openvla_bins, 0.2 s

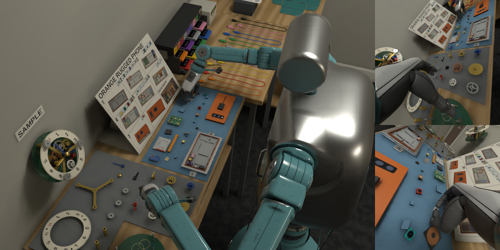R 13 -111 1809, 1 68 73, -70 53 -48, 1, tips 17 34 107, 18 57 108, 7 44 66. L -100 260 1264, 1 68 73, 50 63 -59, 96, tips 15 12 123, 21 -106 124, 4 -106 125. Base. Camera 1253, -1 -68 -73

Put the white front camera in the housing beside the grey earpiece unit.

128 128 116 128 126 125 0 128 128 128 128 128 128 128 129 127 128 128 128 128 128 128 255 128 128 128 128 128 128 128 128 128 128 128 128
